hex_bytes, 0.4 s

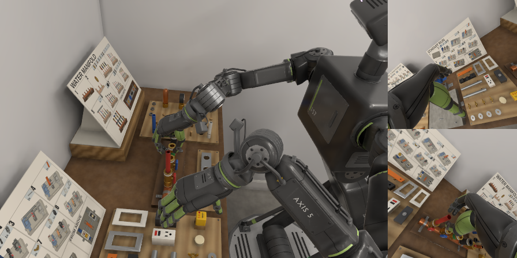R -30 613 635, -1 100 1, -100 -1 5, 23, tips 15 28 124, 24 66 125, 6 65 125, -10 40 65, -22 39 60. L 36 522 355, 0 100 0, 100 0 8, 96, tips 15 12 123, 21 -106 124, 4 -106 125, -13 -107 122, -28 -104 102. Base. Camera 1635, 5 64 77, 100 -8 0

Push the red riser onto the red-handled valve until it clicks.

7F87FD774800800800C3F8008008008008008008008008008007FF80E800800800800800800800800800000800800800800800800800800800800800800800800800800800800
